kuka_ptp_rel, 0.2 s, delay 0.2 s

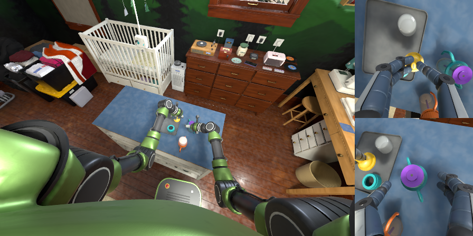R joints -12 4 86 51 -66 63, 584 -18 111, 54 22 -81, 26 -96 -8, 97, tips 0 -57 146, 12 56 147, -12 56 147. L joints -4 15 82 38 -80 90, 620 119 131, 26 3 -97, 4 -100 -2, 4, tips 0 12 145, 12 -8 146, -12 -10 147. Torso joints 732. Base. Camera 102 13 944, 53 10 -84, 19 -98 0

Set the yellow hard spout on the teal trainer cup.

R: PTP_REL {A1 2.49, A2 -1.19, A3 -8.19, A4 14.54, A5 0.03, A6 -26.77}
R: GRIP(97.1)
L: PTP_REL {A1 -6.61, A2 0.98, A3 -0.04, A4 -8.64, A5 5.16, A6 14.83}
L: GRIP(0.0)
